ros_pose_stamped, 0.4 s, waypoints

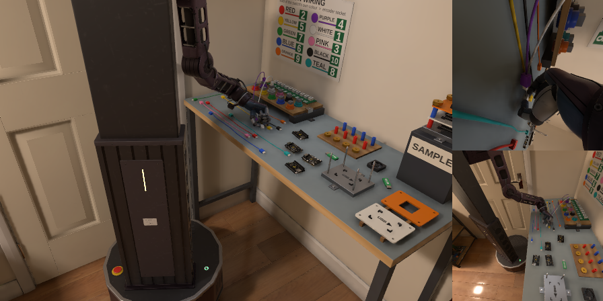R 147 -422 804, -74 -18 -65, 28 -96 -5, 3, tips 15 27 91, 15 48 91, 6 36 57, -8 34 51, -18 33 46. Base. Camera -1053 -221 1446, 85 -4 -53, -4 -100 1
pose: {position: {x: 0.1474, y: -0.4218, z: 0.8044}, orientation: {x: 0.897, y: 0.138, z: -0.419, w: 0.034}}
gripper: {position: 0.0029}
thumb: {thumb_x: 0.0151, thumb_y: 0.0267, thumb_z: 0.0910}
index: {index_x: 0.0154, index_y: 0.0480, index_z: 0.0912}
middle: {middle_x: 0.0055, middle_y: 0.0364, middle_z: 0.0571}
ring: {ring_x: -0.0082, ring_y: 0.0340, ring_z: 0.0513}
little: {little_x: -0.0176, little_y: 0.0332, little_z: 0.0462}
base: {forward: 0.0000, left: 0.0000, turn_left: 0.000}

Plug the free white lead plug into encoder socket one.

pose: {position: {x: 0.1576, y: -0.4289, z: 0.8273}, orientation: {x: 0.911, y: 0.152, z: -0.383, w: 0.028}}
gripper: {position: 0.0000}
thumb: {thumb_x: 0.0169, thumb_y: 0.0462, thumb_z: 0.0793}
index: {index_x: 0.0194, index_y: 0.0305, index_z: 0.0796}
middle: {middle_x: 0.0055, middle_y: 0.0370, middle_z: 0.0534}
ring: {ring_x: -0.0082, ring_y: 0.0345, ring_z: 0.0485}
little: {little_x: -0.0174, little_y: 0.0337, little_z: 0.0433}
